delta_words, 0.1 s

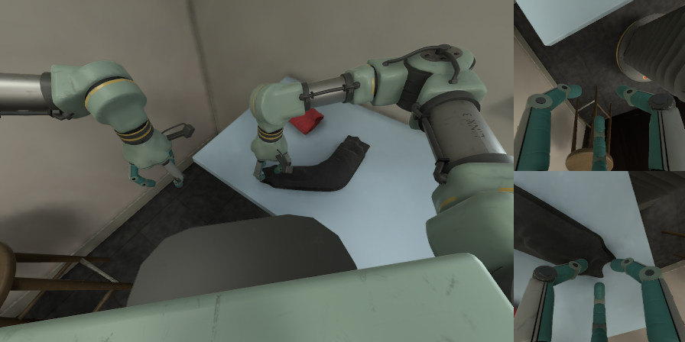R 33 510 347, 0 100 -1, -100 0 7, 40, tips 0 -28 147, 24 14 147, -24 14 147. L -227 435 275, 0 100 0, 86 0 -52, 60, tips 0 38 147, 33 -19 147, -33 -19 147. Base. Head -8 56. Camera 1366, 0 83 55, 100 0 0

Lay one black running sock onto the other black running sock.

R left 2 down 23 tipaway 0 close 5t500504500i496498500m504498500 L right 0 tipaway 0 close 1t500500500i500500500m500500500 B500500500 E499500
